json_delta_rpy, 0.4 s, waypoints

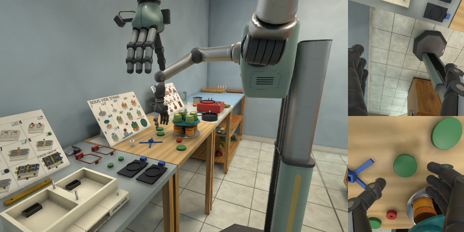R 612 -208 78, 1 1 -100, -17 -99 -1, 68, tips 0 -43 145, 23 42 147, 0 42 147, -23 41 147. L 366 424 461, 0 0 -100, 0 -100 0, 126, tips 0 76 145, 23 -74 147, 0 -74 147, -23 -74 147. Base. Camera 149 901 466, 30 -91 -27, -95 -31 -2

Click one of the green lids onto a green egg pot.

{"right": {"position": {"x": 0.9, "y": 0.4, "z": -62.1}, "rotation": {"roll": 0.0, "pitch": -0.1, "yaw": 0.1}, "grip": 0.53, "thumb": {"thumb_x": 0.0, "thumb_y": 0.5, "thumb_z": 0.0}, "index": {"index_x": 0.0, "index_y": 0.4, "index_z": -0.3}, "middle": {"middle_x": 0.0, "middle_y": -0.3, "middle_z": 0.0}, "ring": {"ring_x": 0.0, "ring_y": 1.2, "ring_z": -0.1}}, "left": {"position": {"x": 0.4, "y": 0.1, "z": -0.2}, "rotation": {"roll": 0.1, "pitch": 0.0, "yaw": 0.0}}, "base": {"forward": 0.1, "left": -0.1, "turn_left": 0.0}}
